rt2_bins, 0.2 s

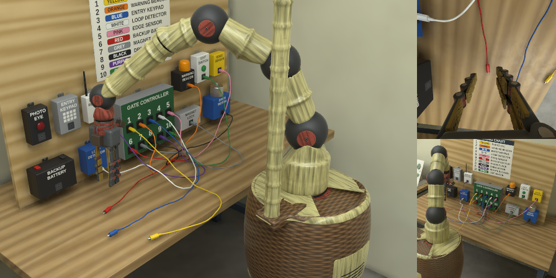R 491 448 885, -3 6 -100, -91 -41 0, 44. Base. Camera -887 1087 1733, 71 -55 -43, -61 -79 0

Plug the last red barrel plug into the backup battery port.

0 124 131 114 127 128 136 169 128 128 128
